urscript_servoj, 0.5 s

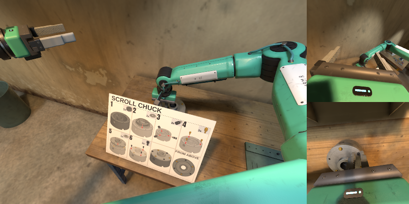R joints 87 34 -112 97 -95 68 -91, 580 -155 85, 0 0 -100, 41 91 0, 17. L joints 52 54 -30 119 -77 39 -9, 577 150 508, 43 -90 -7, -89 -44 14, 110. Torso joints 722. Base. Camera 132 -14 689, 63 -12 -76, -19 -98 0
servoj([1.5265, 0.5850, -1.9484, 1.6927, -1.6641, 1.1782, -1.5875]) # right
rq_move(216) # right
servoj([0.9024, 0.9423, -0.5314, 2.0816, -1.3500, 0.6806, -0.1602]) # left
rq_move(0) # left
set_torso([0.722])
set_base([0.000, 0.000, 0.0000])

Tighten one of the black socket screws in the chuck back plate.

servoj([1.5499, 0.5765, -1.9795, 1.6941, -1.6482, 1.1589, -2.7293]) # right
servoj([0.9048, 0.9421, -0.5318, 2.0813, -1.3504, 0.6815, -0.1582]) # left
set_base([0.000, 0.000, -0.0003])
